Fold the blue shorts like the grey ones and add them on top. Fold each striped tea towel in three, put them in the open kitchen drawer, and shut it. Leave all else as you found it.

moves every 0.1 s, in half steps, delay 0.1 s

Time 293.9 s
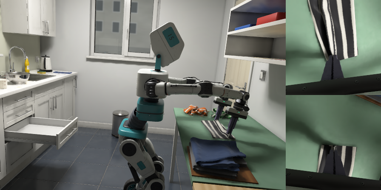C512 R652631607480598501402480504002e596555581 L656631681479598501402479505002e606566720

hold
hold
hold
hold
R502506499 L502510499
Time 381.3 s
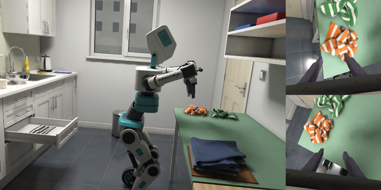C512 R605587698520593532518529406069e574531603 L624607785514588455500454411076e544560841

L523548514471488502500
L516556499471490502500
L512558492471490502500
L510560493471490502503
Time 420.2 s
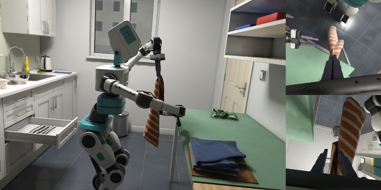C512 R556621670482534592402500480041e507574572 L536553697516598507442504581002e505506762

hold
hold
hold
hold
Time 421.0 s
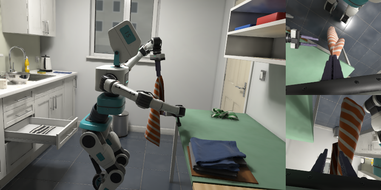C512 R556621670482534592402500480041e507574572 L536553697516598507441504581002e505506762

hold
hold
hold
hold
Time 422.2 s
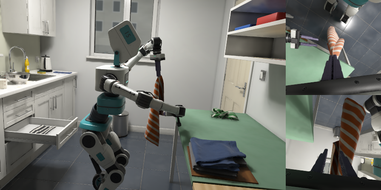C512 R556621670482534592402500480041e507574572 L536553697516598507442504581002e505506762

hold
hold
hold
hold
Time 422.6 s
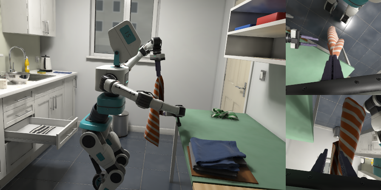C512 R556621670482534592402500480041e507574572 L536553697516598507442504581002e505506762

hold
hold
hold
hold
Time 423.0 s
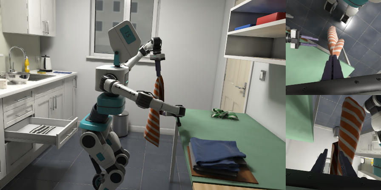C512 R556621670482534592402500480041e507574572 L536553697516598507442504581002e505506762

hold
hold
hold
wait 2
R498502509
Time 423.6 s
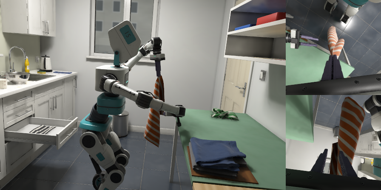C512 R556621670482534592402500480041e507574572 L536553697516598507442504581002e505506762

R495506520500500500497
R493508533
R493510540
R493512540
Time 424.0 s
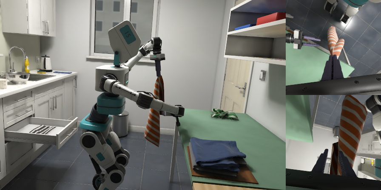C512 R555623677482534592402500480038e508576574 L536553697516598507441504581002e505506762

R493512540 L500500500500502500500
R493512542
R491512542500500500497
R491510542
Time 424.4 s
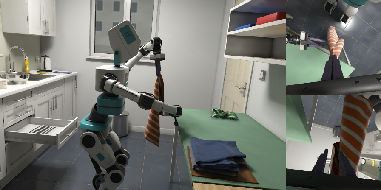C512 R553625686481534592402500480035e511578578 L536553697516598507442504581002e505506762

R493510540
R493510533
R495508524
R498504513
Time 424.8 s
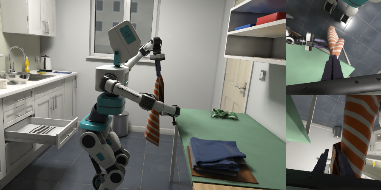C512 R551627693481534592402500480035e512580582 L536553697516598507442504581002e505506762

hold
hold
hold
R498506499500500500491
R496512499500500500482e500502500
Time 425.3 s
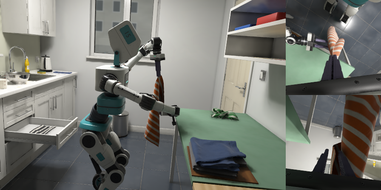C512 R551628693482535592402500480035e512580582 L536553697516598507442504581002e505506762

R496512499e500500500
hold
hold
R500500500500500500493
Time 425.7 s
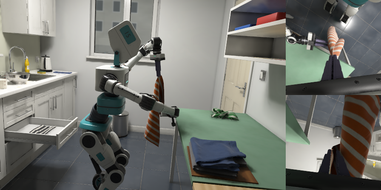C512 R551629693482535592402500480017e512580582 L536553697516598507442504581002e505506762

hold
R500500500500500500491
hold
hold
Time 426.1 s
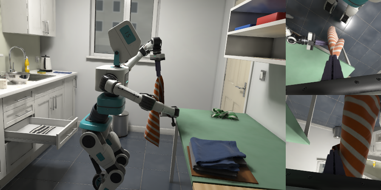C512 R551629693482535592402500480002e512580582 L536553697516598507442504581002e505506762

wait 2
R502498487498502499500 L502502501501506498500
R504496472493504496500 L507506502503514495500
R506492455490506493500 L510510505502520491500
R507492446487508491500 L512514507504524491500
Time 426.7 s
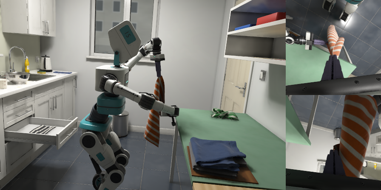C512 R552629688485539591401502483002e510577577 L537554697520598507450505586002e505507763

R508492441485510490500 L514514506503526489500
R508490441485510490500 L514514506505526488500
R508490441485508490500 L514514506505528488500
R509490443485508490500e476452467 L514514506504528491500e498510521
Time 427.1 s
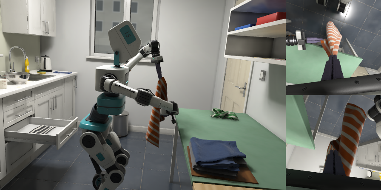C512 R553626675495550586401509490002e505568568 L540558699530595505469505595002e506510767

R507486444485510490500 L514516506504526491500
R503478445483512490500 L514516506503526489500
R499474446482510489500 L516518504503526489500
R500472448482510489500 L516520504504526491500
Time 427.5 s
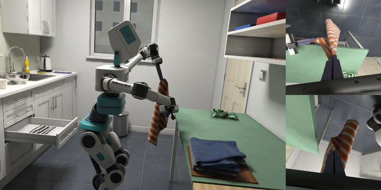C512 R554622663507560580401516496002e498557560 L544561700537593501488504599002e506513772

R500472448482510489500 L516520504504526491500
R500472448482512489500 L514518506503524489500
R498472449482512489500 L514518504503524489500
R498472449480512489500 L516518504505526488500
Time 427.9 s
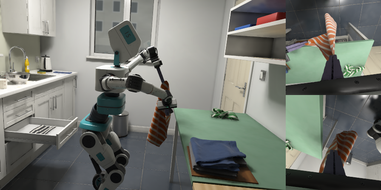C512 R554616651519569570403525502002e489546555 L547566701544590495507502600002e506518777

R499468452480512489500e461458486 L516520504505526490500e495518524
R499462459480512487500e461466486 L516520504504526491500e493518525
R499460461479512485500e464472490 L516518504503526489500
R500460463477514486500e466478489 L516520504505528488500
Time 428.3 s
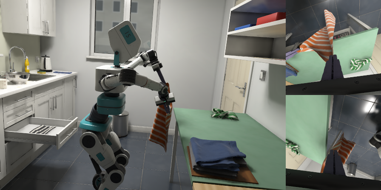C512 R554608642532576556407535506002e481538552 L550570702550586489527497596002e505522783

R500460463478514488500e470486490 L515520502505528488500
R500458463480514487500e473490491 L515520502503526489500
R500458463480512487500e477492492 L513520502504526491500
R499458467479512485500e483486499 L513518502504528491500
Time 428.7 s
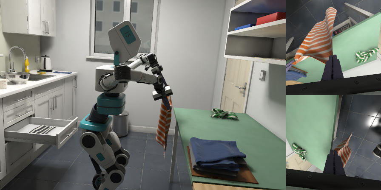C512 R553599634545580540411545509002e474536550 L554574702554582481545491589002e504528788

R501460475477514486500 L513516501503528489500
R501462483480514487500 L513514501503526489500
R501462487480514487500 L513512501505526488500
R501460487479514485500 L510512499505528488500
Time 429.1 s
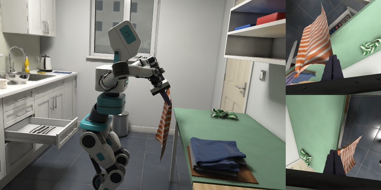C512 R553590629557579522418556510002e473529552 L557578702556578472562484577002e502534794

R501460487479512485500 L508512500503528489500
R501462487480512487500 L511512501504526491500
R501468489483510490500 L510510499504520491500
R500476492488508493500 L506508500502516493500
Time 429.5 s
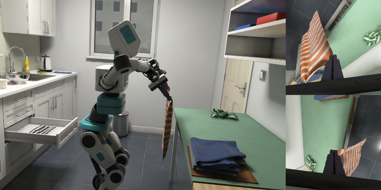C512 R553582627565575505424565508002e475521557 L559580702556575464573476564002e500539798

R499486496494504495500e498482513
hold
hold
R500502500500500500500
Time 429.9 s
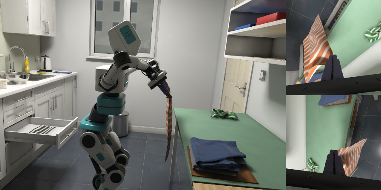C512 R553580626567574502426567508002e474519559 L559581702555574462575475561002e499541799

hold
R500500500
hold
hold
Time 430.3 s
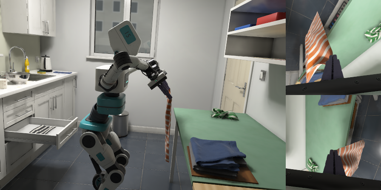C512 R553581626567574502426567508002e474519559 L559581702555574462575475561002e499541799

hold
hold
hold
hold
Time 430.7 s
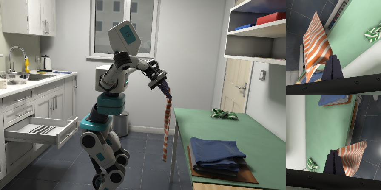C512 R553581626567574502426567508002e474519559 L559581702555574462575475561002e499541799

hold
hold
hold
hold
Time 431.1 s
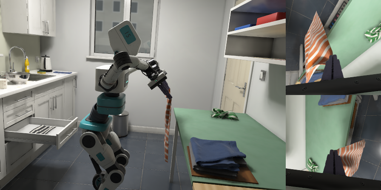C512 R553581626567574502426567508002e474519559 L559581702555574462575475561002e499541799

hold
hold
hold
hold
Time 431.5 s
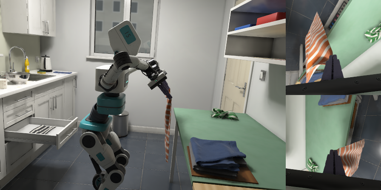C512 R553581626567574502426567508002e474519559 L559581702555574462575475561002e499541799

hold
hold
hold
hold
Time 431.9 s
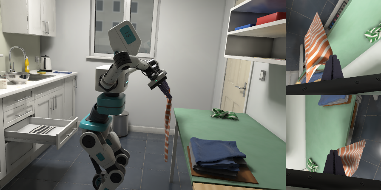C512 R553581626567574502426567508002e474519559 L559581702555574462575475561002e499541799

hold
hold
hold
hold
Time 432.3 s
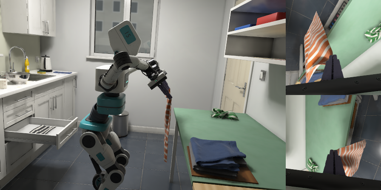C512 R553581626567574502426567508002e474519559 L559581702555574462575475561002e499541799

hold
hold
hold
hold
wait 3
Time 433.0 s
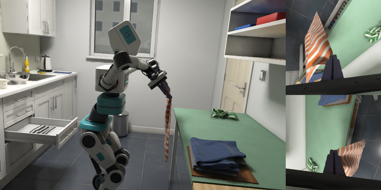C512 R553581626567574502426567508002e474519559 L559581702555574462575475561002e499541799

hold
R508514498 L508514500
R518532497 L518530499500498500500
R528548496 L529546500498494501500
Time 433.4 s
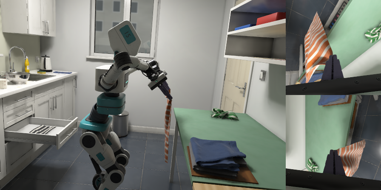C512 R555584626567574502426567508002e476520559 L561584702555574462575475561002e500542798

R532556495 L534556501498492501500
R536560494 L535560500498492501500e517518493
R536560494e537538500 L535560498498492501500e518516489
R534560496e538542502 L535560498498490501500e521518486
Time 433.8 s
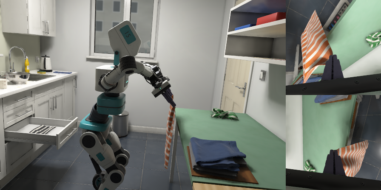C512 R563597625567575502426566508002e484526559 L568596702557574465571477566002e504546797

R536560496e535534507 L537562498496490501500
R537560498 L537560498496490501500
R537558498e535540507 L537558500498490501500
R544550495e533546505 L545550497498492501500
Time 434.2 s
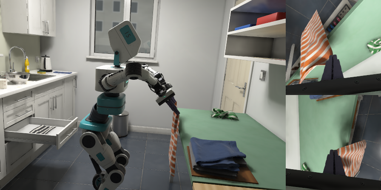C512 R571610624567575502426566508002e492534561 L576610702559574468566479572002e509551793

R555540495 L555540497498492501500
R561534495 L561536495497492503500
R559532495 L559532495496492501500
R549528496 L549528496498494501500
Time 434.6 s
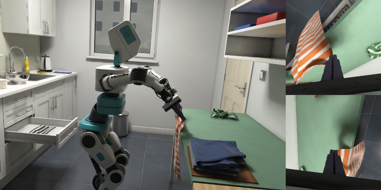C512 R583618623567575502426566508002e498540564 L589618701559575469562482576002e515555787

R535520498 L537520498498496501500
R518510499 L518510499
R506502500
L500498500499498498500
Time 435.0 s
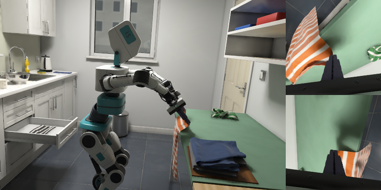C512 R588621623567574502426567508002e501542566 L594621700559574470561483577002e517556785

hold
hold
hold
B502500500
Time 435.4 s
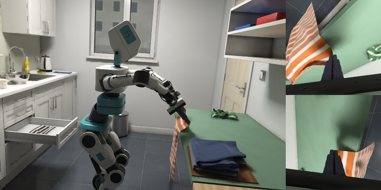C512 R588621623567574502426567508002e501542566 L594621700560574470560483578002e517556785

B508500500
B519500501
B530500501
R504502499 B541500501
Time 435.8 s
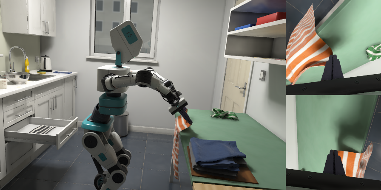C512 R595621623567574502426567508002e509542566 L601621700560574470560482578002e524556784

B549500501
B556500501
B562500501
B565500501
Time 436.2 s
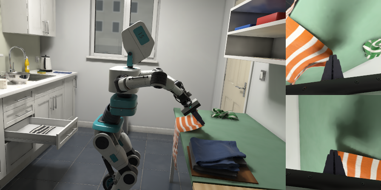C512 R619621621567574502426567508002e533542564 L625621699560574470560483578002e548556783

B566500501
B566500501
L500500500 B563500501
B559500501
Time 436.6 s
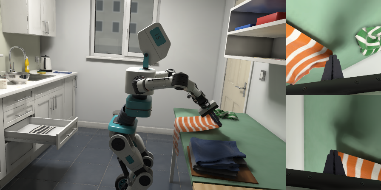C512 R649621620567574503426566507002e562542562 L654621697560574471560483578002e576556781

B553500501
B545500501
B535500501
B525500500
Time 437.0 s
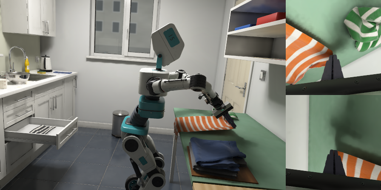C512 R669621619567575503425566507002e582542561 L674621697560574471559483579002e596556780

B514500500
hold
hold
B500500500
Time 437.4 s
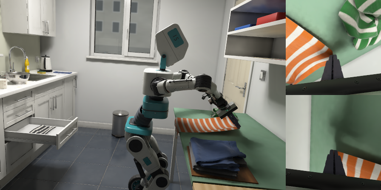C512 R672621619567574503426567507002e586542561 L677621696561574471559483579002e599556780

hold
hold
hold
hold
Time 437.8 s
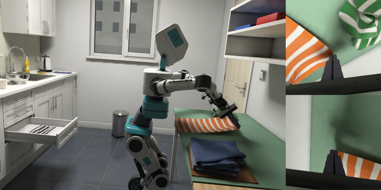C512 R673621619567574503426567507002e586542561 L677621696560574471559483579002e600556780

hold
hold
hold
hold
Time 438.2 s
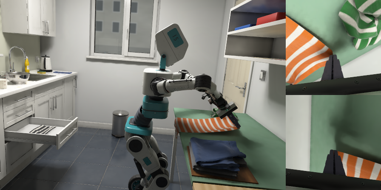C512 R673621619567574503426567507002e586542561 L678621696560574471559483579002e600556780

hold
hold
hold
hold
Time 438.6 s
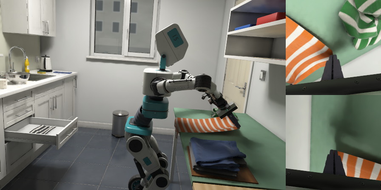C512 R673621619567574503426567507002e586542561 L678621696560574471559483579002e600556780

hold
hold
hold
hold
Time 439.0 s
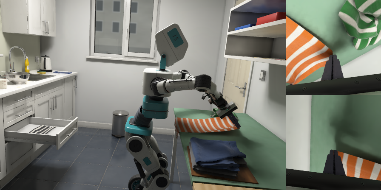C512 R673621619567574503426567507002e586542561 L678621696560574471559483579002e600556780

hold
hold
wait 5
R514502498499500498500 L514502498496496501500
R530506496499500496500 L530506497490490503500
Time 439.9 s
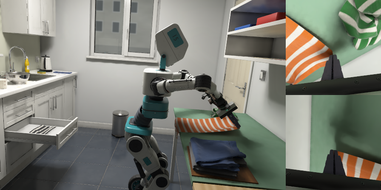C512 R674621618567574503426567507002e586542561 L679621696561574471559484579002e600557779

R546508495500500494500 L546510495487486504500
R556510492500500492500 L557510494482484503500
R560512491500500492500 L559510495480480504500
R560510493500500492500 L559510495480480504500
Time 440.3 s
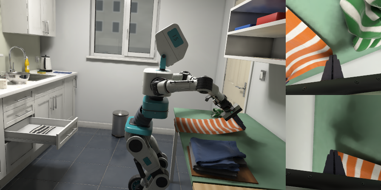C512 R685623617570571502429570507002e590546565 L690623695562572469549496587002e603560775

R559510495500500492500e525514528 L561510495480480504500
R557512496500500494500 L559512495480480504500
R549510496500500494500 L549510498484484503500
R537508498 L535508498488488501500
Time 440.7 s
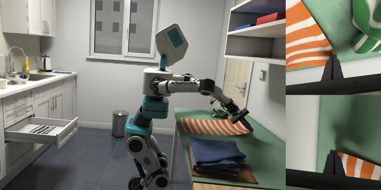C512 R697626616574568502432573507002e595549570 L702626694564570468536510593002e607564768

R518502499 L518502499494492500500
R504500501499500498500
R500500500
hold
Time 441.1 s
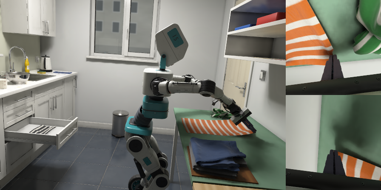C512 R700626616574567502433574507002e596551572 L704626694565569468533512594002e608565767

hold
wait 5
R494488500 L494488502504504499500
R489474499 L488474501508508498500
R484458501501502502500 L482460501511512495500
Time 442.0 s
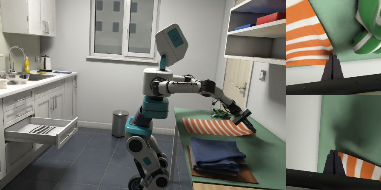C512 R699625616575567502433574507002e595549570 L704625694565569468535510593002e607564768

R478452502 L477452500514516492500
R470456503499500502500 L468456503516518491500
R461464501499500502500e478468481 L457464504515518494500
R455470503501500502500e475470480 L451472504513518494500
